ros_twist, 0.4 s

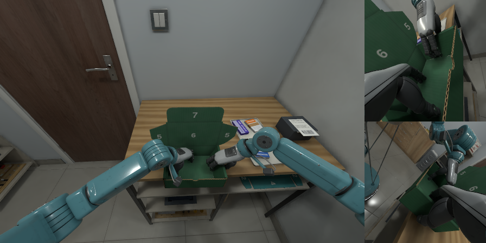R 452 -172 26, 11 -1 -99, 9 100 0, 29, tips 15 34 125, 21 79 126, 4 79 126. L 465 -20 17, 0 0 -100, -73 69 0, 79, tips 14 -3 126, 21 -97 126, 4 -97 125. Base. Head -2 42. Camera 166 -3 550, 74 -3 -67, -4 -100 0

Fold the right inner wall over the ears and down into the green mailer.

right_twist: {linear: {x: 0.000, y: 0.000, z: 0.000}, angular: {x: 0.00, y: 0.00, z: 0.00}}
right_gripper: {position: 0.018}
right_thumb: {thumb_x: 0.004, thumb_y: 0.020, thumb_z: -0.007}
right_index: {index_x: -0.001, index_y: -0.010, index_z: -0.002}
right_middle: {middle_x: 0.000, middle_y: -0.006, middle_z: -0.002}
left_twist: {linear: {x: 0.000, y: 0.000, z: 0.000}, angular: {x: 0.00, y: 0.00, z: 0.00}}
left_gripper: {position: 0.087}
left_thumb: {thumb_x: 0.000, thumb_y: 0.000, thumb_z: 0.000}
left_index: {index_x: 0.000, index_y: 0.000, index_z: 0.000}
left_middle: {middle_x: 0.000, middle_y: 0.000, middle_z: 0.000}
cmd_vel: {linear: {x: 0.000, y: 0.000}, angular: {z: 0.000}}
head: {pan: 0.00, tilt: 0.00}
